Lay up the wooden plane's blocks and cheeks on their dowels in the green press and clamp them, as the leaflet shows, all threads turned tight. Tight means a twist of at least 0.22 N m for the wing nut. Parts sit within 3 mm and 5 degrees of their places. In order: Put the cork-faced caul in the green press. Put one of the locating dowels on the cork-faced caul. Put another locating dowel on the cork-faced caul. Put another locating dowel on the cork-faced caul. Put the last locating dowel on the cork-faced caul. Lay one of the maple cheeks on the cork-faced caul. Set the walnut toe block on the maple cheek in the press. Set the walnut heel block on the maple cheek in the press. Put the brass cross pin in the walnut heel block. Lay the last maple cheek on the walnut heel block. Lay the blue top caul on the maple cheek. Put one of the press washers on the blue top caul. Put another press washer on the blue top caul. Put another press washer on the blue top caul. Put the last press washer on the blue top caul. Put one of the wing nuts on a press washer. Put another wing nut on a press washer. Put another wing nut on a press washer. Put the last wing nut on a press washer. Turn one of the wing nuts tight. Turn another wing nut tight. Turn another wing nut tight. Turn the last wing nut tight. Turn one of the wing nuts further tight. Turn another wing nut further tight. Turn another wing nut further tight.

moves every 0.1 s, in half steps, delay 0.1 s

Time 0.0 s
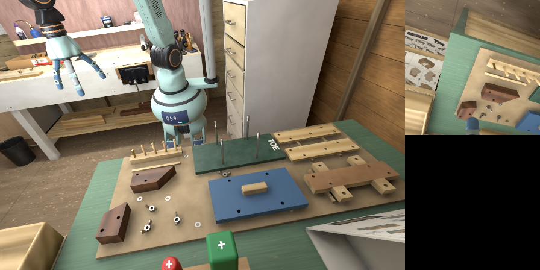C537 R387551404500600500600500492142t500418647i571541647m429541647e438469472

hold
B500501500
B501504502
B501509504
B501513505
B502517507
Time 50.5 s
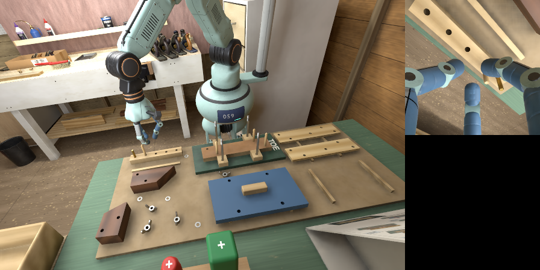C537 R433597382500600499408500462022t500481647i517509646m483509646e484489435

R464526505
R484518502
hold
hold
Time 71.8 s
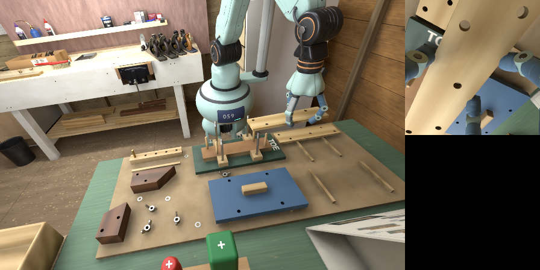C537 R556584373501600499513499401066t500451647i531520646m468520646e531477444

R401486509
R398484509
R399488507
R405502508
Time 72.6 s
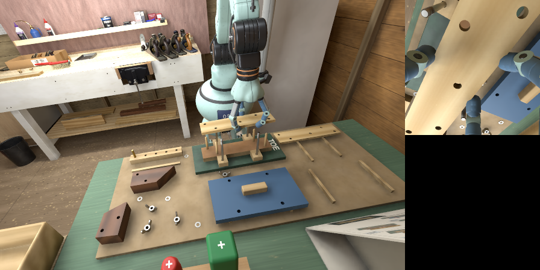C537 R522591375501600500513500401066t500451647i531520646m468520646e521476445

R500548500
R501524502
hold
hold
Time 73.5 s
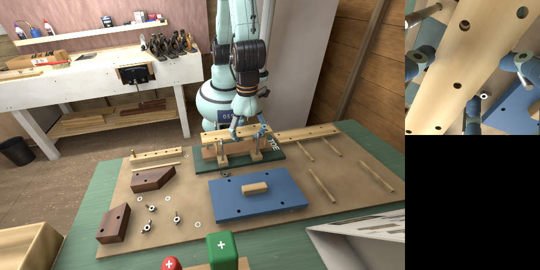C537 R522599376500600500512500401066t500451647i531520646m468520646e521478440

R500510500
R500508500
hold
hold
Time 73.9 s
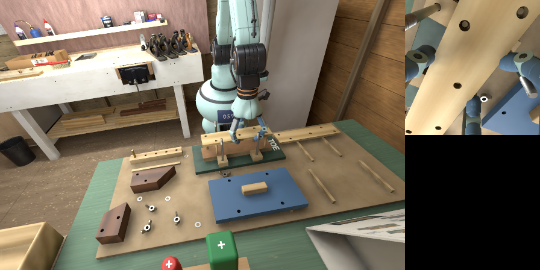C537 R522601375499600500512500401066t500451647i531520646m468520646e521479439

hold
R500518500
R500538500
R500546500
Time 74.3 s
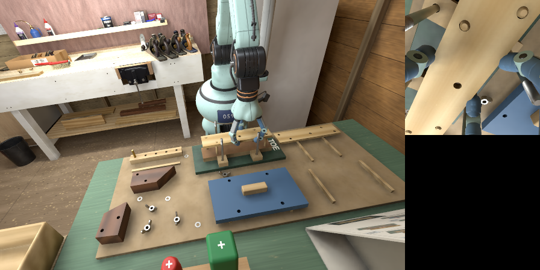C537 R522605375499600500512501401066t500451647i531520646m468520646e521480436

R498544501
R498534501
R500522500
hold
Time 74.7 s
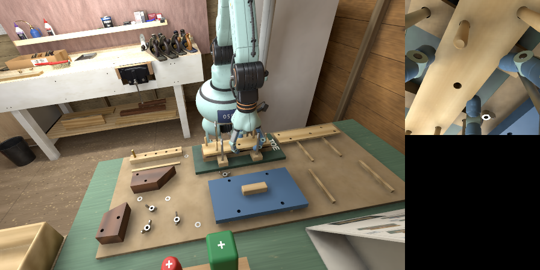C537 R522612376499600501512501401066t500451647i531520646m468520646e521483432

R500502500
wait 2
R500502500t500507499i500496500m500496500
Rt500499500i499500500m500500501
Rt500498500i502501500m498501500
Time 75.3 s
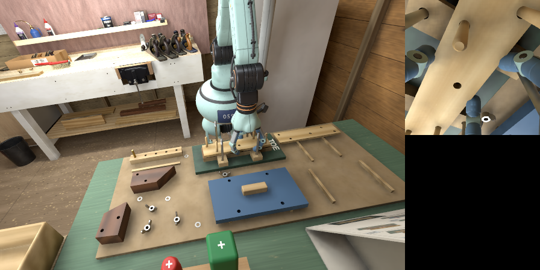C537 R522612375500600500512500401066t500451647i531520646m468520646e521483432

Rt500496500i504502500m496502500
Rt500493500i514507501m487507500
Rt500492500i518508501m487506500
Rt500498500i519509501m491504500
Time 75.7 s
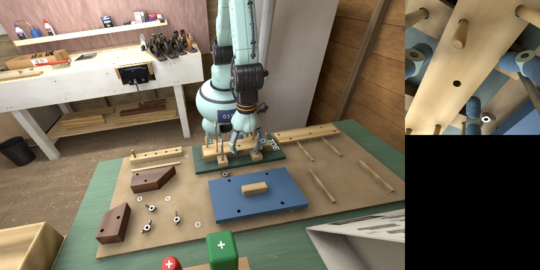C537 R522612376499600500512500401080t500444647i536522646m461524647e521483432

Rt500504500i516507500
Rt500506500i512505500
hold
Ri497498500
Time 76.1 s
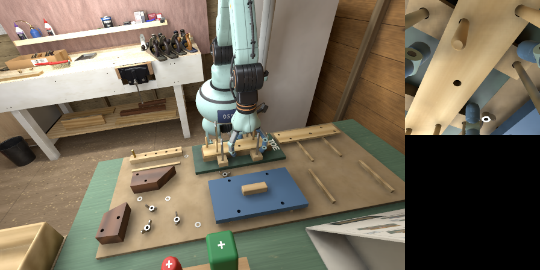C537 R522613376499600500512500401095t500445647i552529646m455526647e521484432

Ri492497500
Ri492497500
R500490500
R500472500
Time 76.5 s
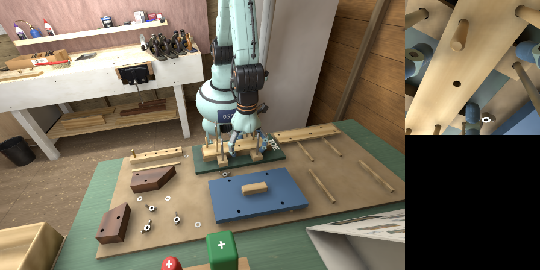C537 R522612376499600500512501401091t500447647i548528646m455526647e522483432

R500452500
R500438500
R500430500
R500428500
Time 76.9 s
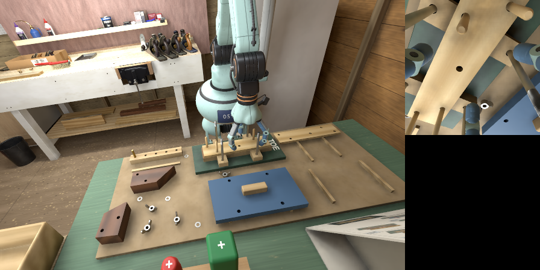C537 R522601376499600500512500401090t500447647i546527646m455526646e521478440

R500428500
R500430500
R500436500
R500452500
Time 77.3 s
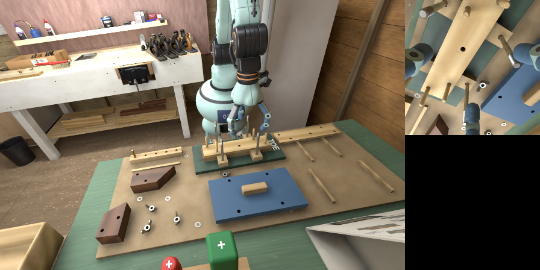C537 R522587376499600500512500401090t500447647i546527646m455526647e521475447

R500470500
hold
R499498498
hold
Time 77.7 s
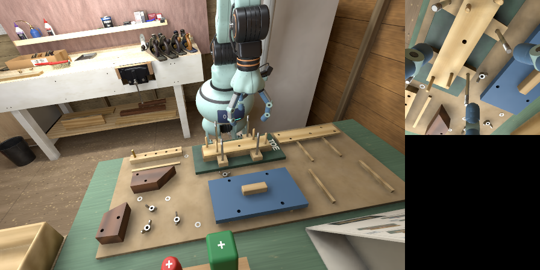C537 R522580376499600500512500401090t500447647i546527646m455526646e521473450

hold
B500499500
B500495500
B500489500
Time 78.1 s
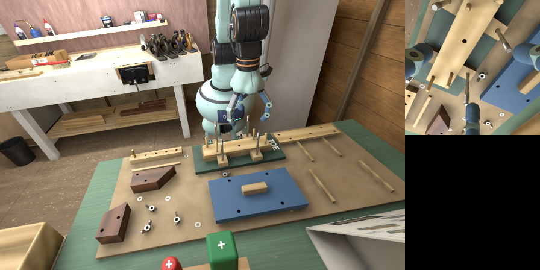C537 R521580375499600500512500401090t500447647i546527646m455526647e520473450

B500484500
B500479500
B500474500
R500500500 B500471500
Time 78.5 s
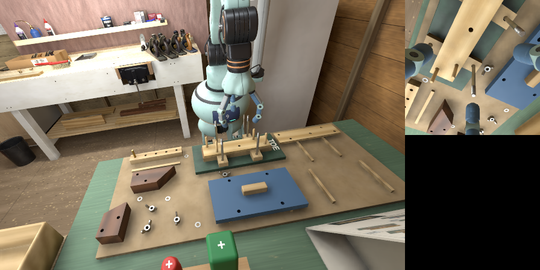C537 R512580374499600500512501401090t500447647i546527646m455526647e511473449

B500468500
B500466500
B500464500
B500464499
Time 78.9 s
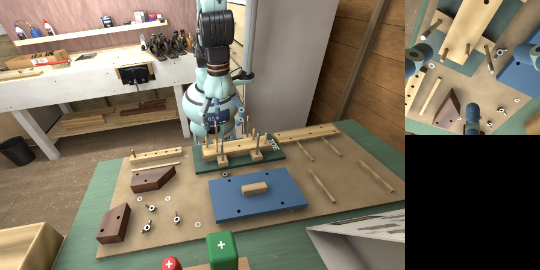C537 R498580372499600500512501401090t500447647i546527646m455526647e497473447

B500465499
B500465500
B500468500
B500471500
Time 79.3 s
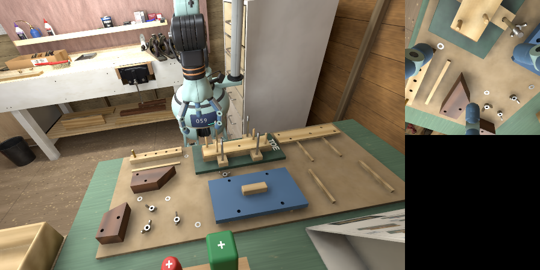C537 R482580370499600500512501401090t500447647i546527646m455526646e482473445

B500475500
B500480500
B500485500
B500490500
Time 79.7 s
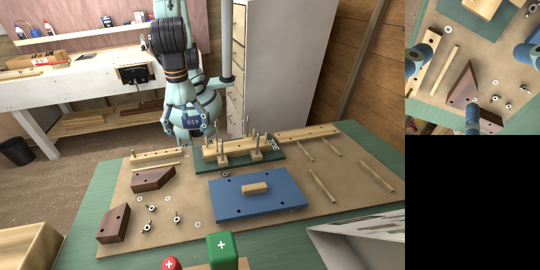C537 R473580369499600500512501401090t500447647i546527646m455526646e473473444

hold
hold
hold
hold
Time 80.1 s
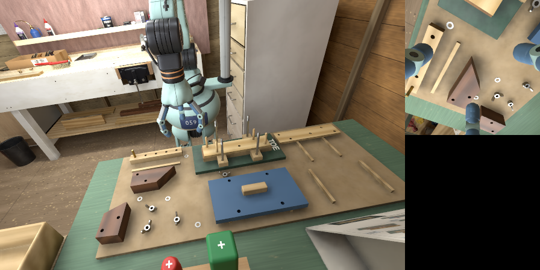C537 R473580369499600500512501401090t500447647i546527646m455526647e472473444

hold
R492490493i499499500
R484484482t500501500i495497500m504497500
R463500463i499499500m500499500
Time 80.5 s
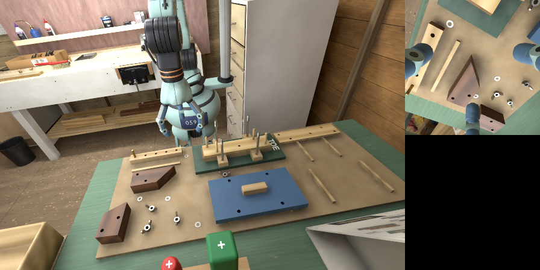C537 R471578367499600500512500401088t500447647i545526646m455526647e471473443

R446524443t500503500i495497500m504497500
R437536435500498500500t500500499i501501500m499501500
R436538434
R436538434t500499500
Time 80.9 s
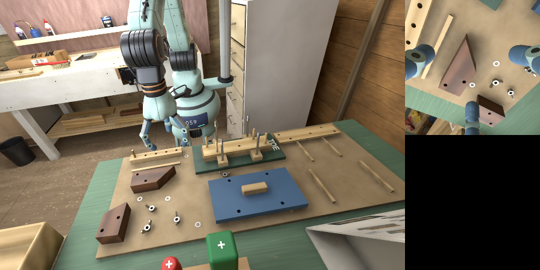C537 R458585354500600501513501401085t500448646i544525646m456525647e467481429

R436538434497500500500
R434538432
R436538434498498501500m499500500
R436538434498498501500
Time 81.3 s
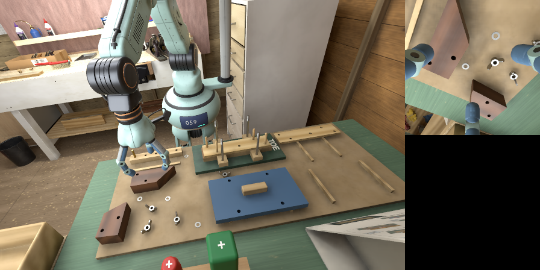C537 R444593340500600501513501401087t500448647i545526646m456526647e460492415

R433540430
R434538432
R436538434497498500500
R438536437
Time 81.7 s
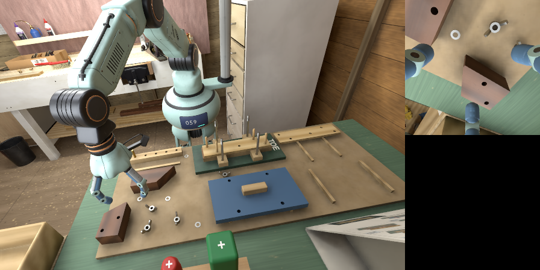C537 R430601325500600501514501401087t500448647i545526646m455526647e452509403

R446536443
R460534458
R476528473
R490514487
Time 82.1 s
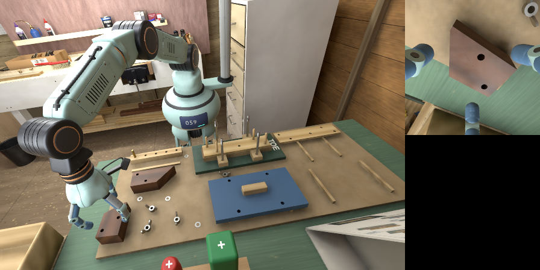C537 R421608315501600500514500401087t500448647i545526646m455526647e446525396

hold
R499500498
hold
R500500500
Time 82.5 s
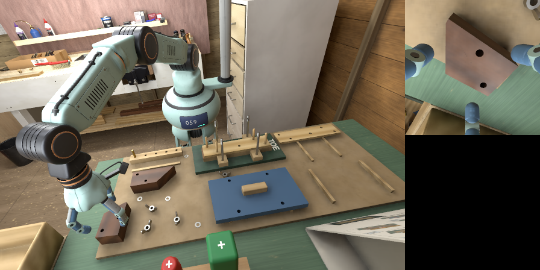C537 R420609315500600500514500401087t500448647i545526646m455526647e446526395

R500502500
R500510500
R502520499
R503524500
R500526500
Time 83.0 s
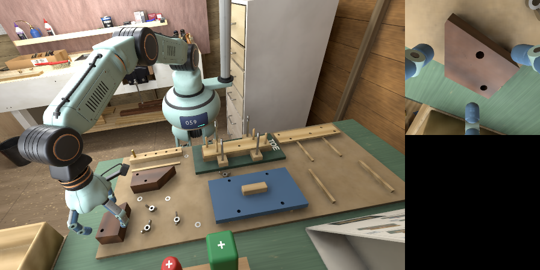C537 R420612315500600500514500401087t500448647i545526646m455526647e446527395

R500524500
R500520500
R500512500
hold
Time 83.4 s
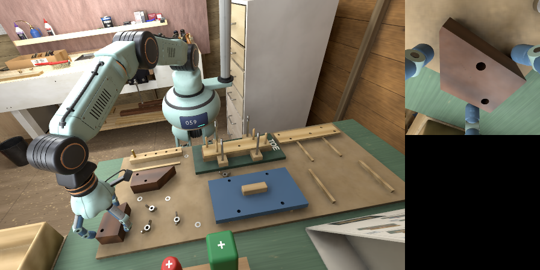C537 R420616315500600500514500401087t500448647i545526646m455526647e446529394

hold
Rt500505500i496497500m505498500
hold
Rt500505500i496497500
